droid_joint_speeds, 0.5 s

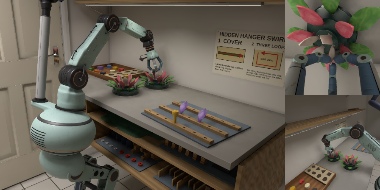R joints 5 27 74 -21 63 -32, 576 -138 98, 9 -34 -93, 82 56 -13, 10, tips 0 -13 133, 11 7 132, -11 7 133. Torso joints 167. Base. Camera -883 -1067 499, 77 55 -32, 59 -81 2

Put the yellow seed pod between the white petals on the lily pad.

[0.01, -0.12, 0.05, 0.01, 0.06, -0.03, 0.89, 0.000, -0.009, 0.000, 0.006, 0.003, 0.000, -0.006, 0.004, 0.000, 0.000, 0.000, 0.000, 0.000]
